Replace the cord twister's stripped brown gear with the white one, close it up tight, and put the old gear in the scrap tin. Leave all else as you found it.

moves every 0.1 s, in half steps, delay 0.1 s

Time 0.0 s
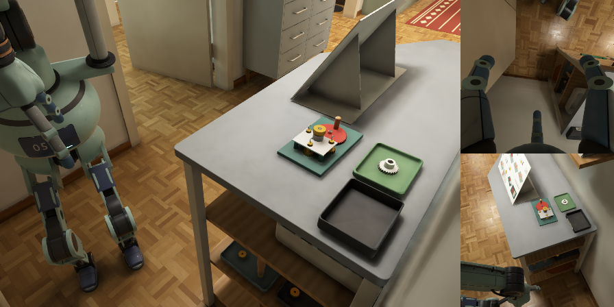C540 R416586358499600500588501547142t500418647i571541647m429541647e376480422

hold
B500501500
B500503499
B499507497
B498511495
B498514494
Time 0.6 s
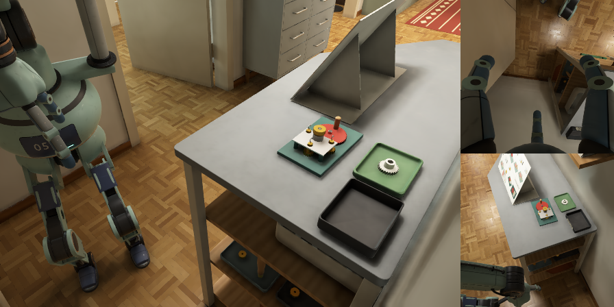C540 R416586358499600500588501547142t500418647i571541647m429541647e377480423

B498517493
B498520492
B498523490
B497526489
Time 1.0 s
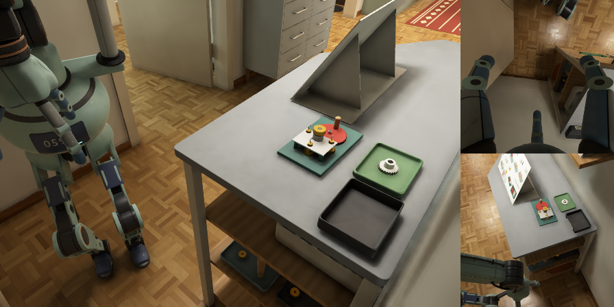C540 R420586361499600500589501545142t500418647i571541647m429541647e382480427

B497528488
B497530487
B496533486
B496534486
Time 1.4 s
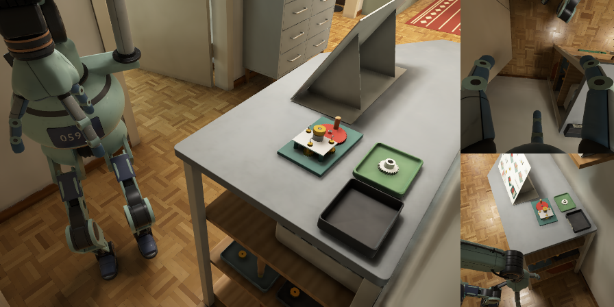C540 R428586366499600500591501542142t500418647i571541647m429541647e392480433

B496535485
B496538484
B496539484
B496539484
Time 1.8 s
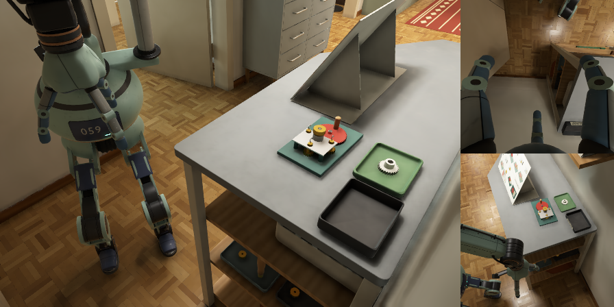C540 R437586372499600500593501537142t500418647i571541647m429541647e404480440

B496539484
B496539484
B496538484
B496538483
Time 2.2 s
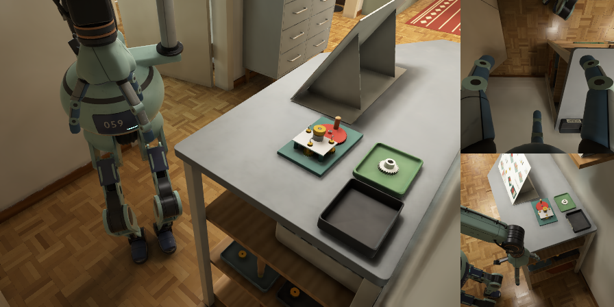C540 R448586378499600500594501533142t500418647i571541647m429541647e419480448

B496537484
B496536485
B496534486
B496534486
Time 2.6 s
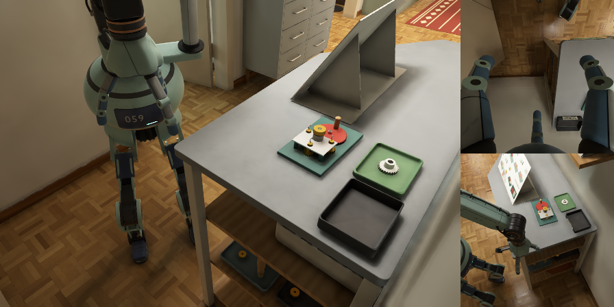C540 R459586383499600500596501528142t500418647i571541647m429541647e432480454

B497531487
B497529487
B497526489
B497523490
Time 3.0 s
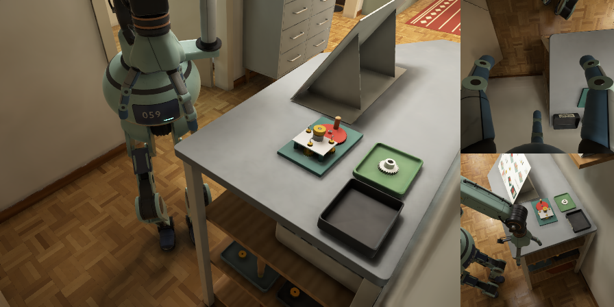C540 R468586387499600500597501524142t500418647i571541647m429541647e444480459

B498520491
B498517493
B498514494
B499511496
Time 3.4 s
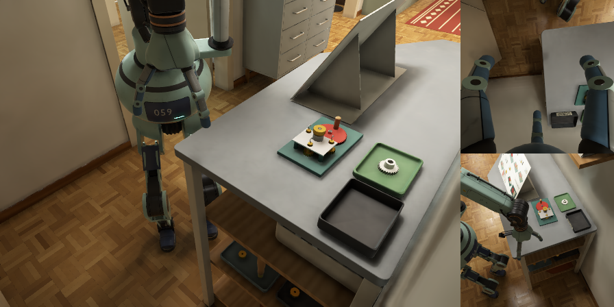C540 R474586389499600500598501522142t500418647i571541647m429541647e452480462

B499508497
hold
hold
hold
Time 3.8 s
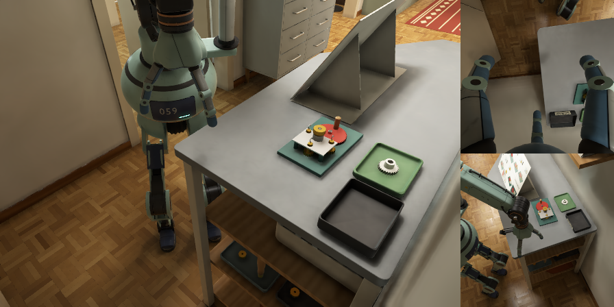C540 R476586390499600500598501521142t500418647i571541647m429541647e456480463

hold
hold
R513500501500538500500t500505500i495497500m505497500
R528502504500576500500t500512500i490494500m510494500
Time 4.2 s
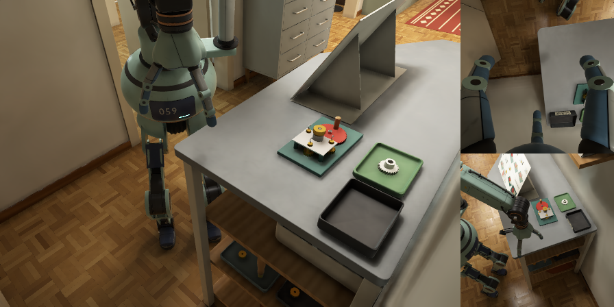C540 R476586390499600500598501521142t500418647i571541647m429541647e455480463

R550504508500588500500t500511500i490494500m510494500
R566504508503590499500t500509499i491495499m509495499
R572504510503590499500t500506500i491495500m509495500
R574506511500590500500t500505500i490495500m510495500
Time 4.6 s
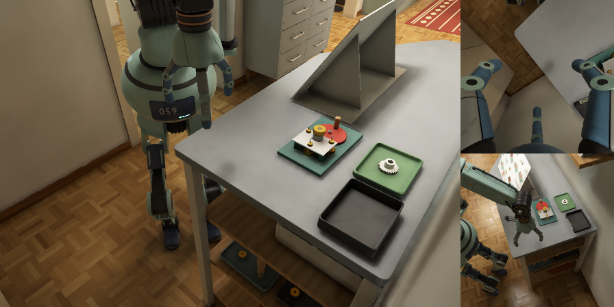C540 R486587391499600500592501461121t500431647i559534647m441534647e458481461

R571506512500588500500t500506500i490494500m510494500
R574506511501592498500t500507500i490494500m510494500
R572504510501590498500t500508500i490494500m510494500
R574504511501590498500t500508500i490494500m510494500
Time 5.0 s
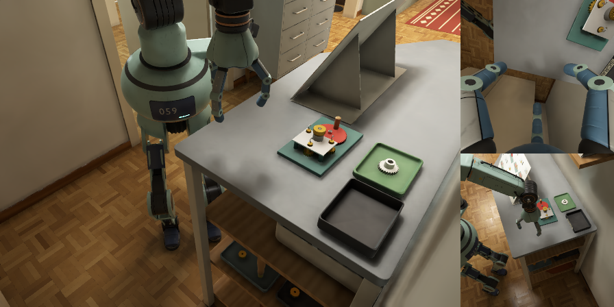C540 R504588394499600501540501408095t500440647i546526647m454526647e464484457

R574504511501590498500t500508500i490494500m510494500
R572506510500590500500t500509500i490494500m510494500
R572504510500588500500t500509500i489494500m511494500
R574504511501590498500t500511500i489494500m511494500
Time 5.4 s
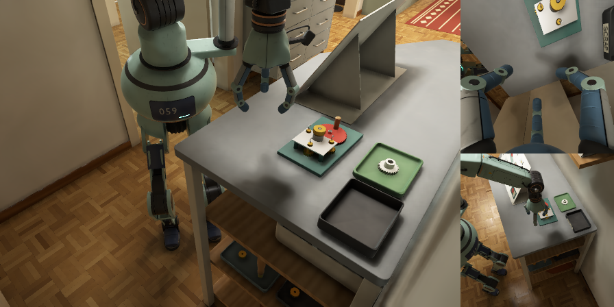C540 R519589396499600501474501403070t500451647i534519647m466519647e471487454

R574506511501592498500t500512500i489494500m511494500
R570506509498590499500t500512500i495497500m505497500
R572506510498588499500t500512500i496497500m504497500
R571508512500588500500t500509500i499499500m501499500
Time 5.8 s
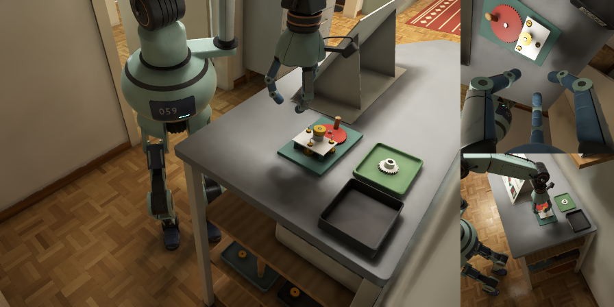C540 R534590398500600500424500436045t500463647i524514647m476514647e477490452

R567518509501592498500t500510496i484491493m516491493
R557528507501592498500t500505500i499500500m501500500
R535530505500590500500t500511496i487493494m513493494
R515526502500584500500t500521491i478487486m522487486
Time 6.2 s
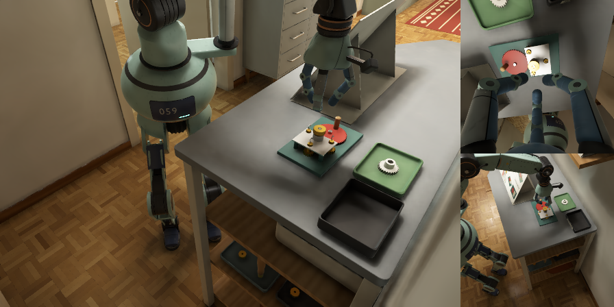C540 R548594400501600500400501497024t500475645i515509644m485509644e486495450

R504514500500552500500t500498501i506503502m494503502
R500504500500518500500
R500500500
hold
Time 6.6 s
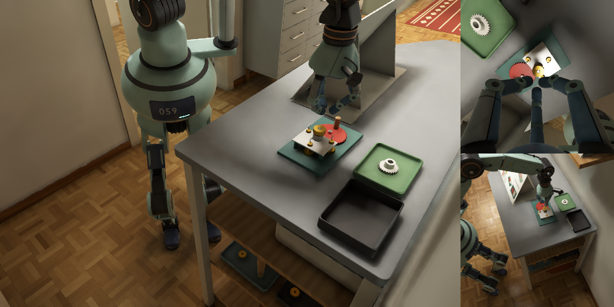C540 R550598400500600500407500536020t500480645i515508644m485508644e488497449

Rt500499501
hold
hold
R498514499500502500500
R497530498500504500500
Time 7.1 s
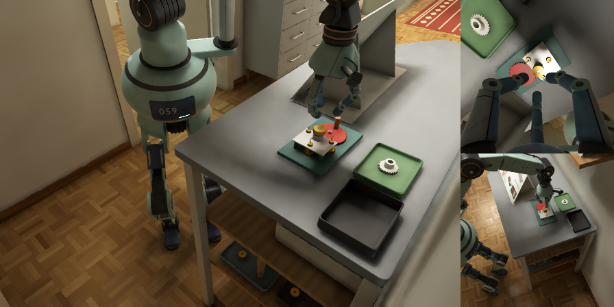C540 R550598400500600500407500536034t500475647i522512646m478512646e488497449

R497548498500504500500
R498558499500504500500
R498546499500504500500
R500526500498504499500
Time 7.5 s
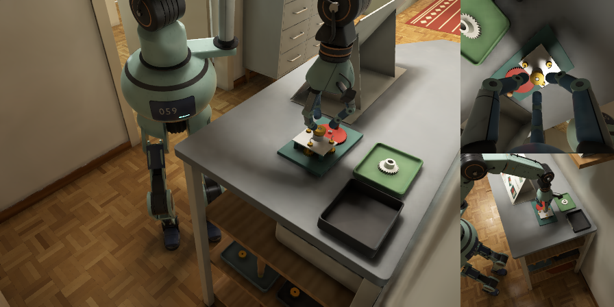C540 R549607400500600500408500539034t500475647i522512646m478512646e490500446

R500510500
hold
hold
R500502500t500505500i496498500m504498500
R500504500500498500500
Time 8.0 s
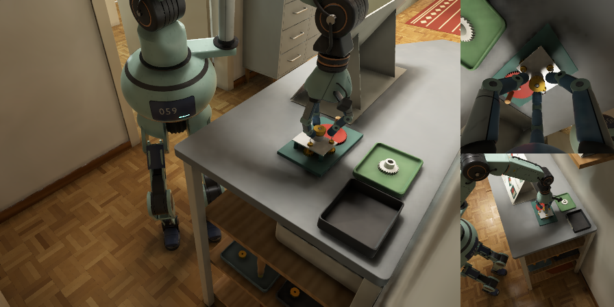C540 R549610400501600499409501540034t500475647i522512646m478512646e491501446

Rt500505500i496498500m504498500
Rt500505500i496498500m504498500
Rt500501500i496498500m500501500
R500500500500492500500t500502499i499500499m502499499
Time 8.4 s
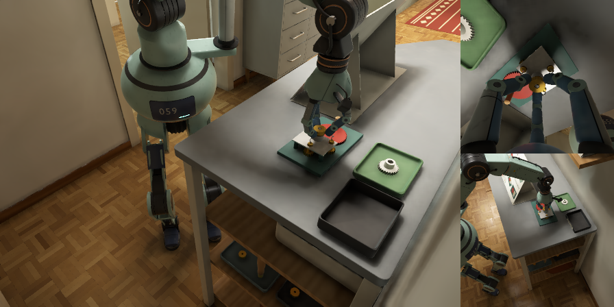C540 R549611400501600499408501540025t500480647i518510647m481510647e491501446

R500500500500450500500t500507497i492496496m509495496
R500500500500406500500t500512495i487492493m515491493
R500500500500384500500t500513494i486491493m516492492
R500500500500382500500t500514493i485490492m517491491
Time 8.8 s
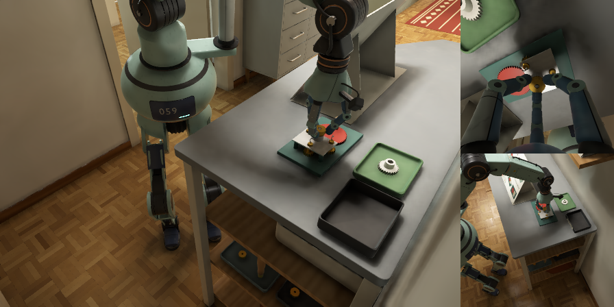C540 R549611400501600500400501504023t500481647i516510646m482510647e491501446

R498500499500378500500t500515493i484490491m519490490
R498500499500380500500t500516492i483489490m519490489
R498500499500380500500
R498500499499380497500
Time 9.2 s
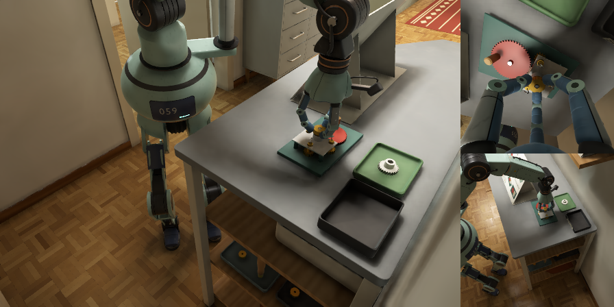C540 R549611400500600500434501425022t500482647i516509646m483509646e491501445

R498500499499380497500
R498498499500380500500
R499500497499378502500
R499500497498380499500
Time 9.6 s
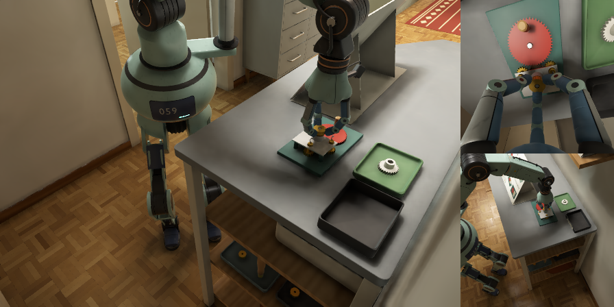C540 R549611400500600501518501402021t500482647i516509646m483510646e491501445

R499498497498382499500
R499498497500380500500m517490491
R499500497500380500500
R499500497498382499500
